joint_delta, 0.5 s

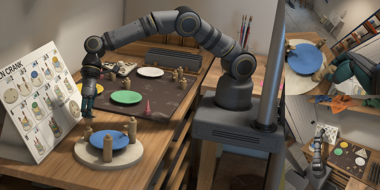R joints -30 48 -3 66 44 60 -90, 489 347 979, 1 0 -100, -13 99 0, 21, tips 13 22 104, 18 55 105, 4 56 105. Torso joints 589. Base. Camera -5 1542 1589, 24 -89 -39, -96 -28 6

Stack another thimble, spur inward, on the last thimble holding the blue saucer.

R510531510498508486481485t502516496i500489496m500495498 B500500500
